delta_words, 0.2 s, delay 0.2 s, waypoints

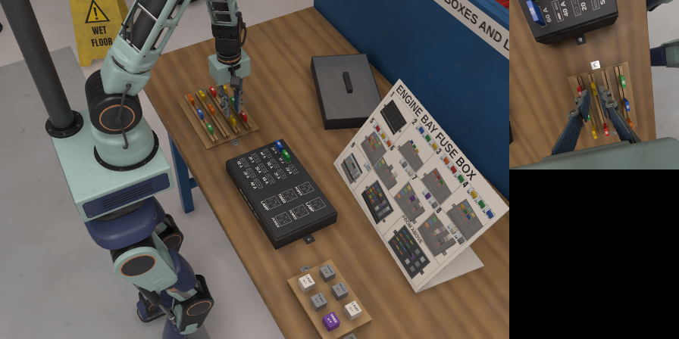R -70 1071 1088, 0 100 -1, -89 0 -46, 22. Base. Camera 1156, 0 78 63, 100 1 0

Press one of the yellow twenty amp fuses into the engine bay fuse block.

R right 1 down 3 tipaway 0 B500500500
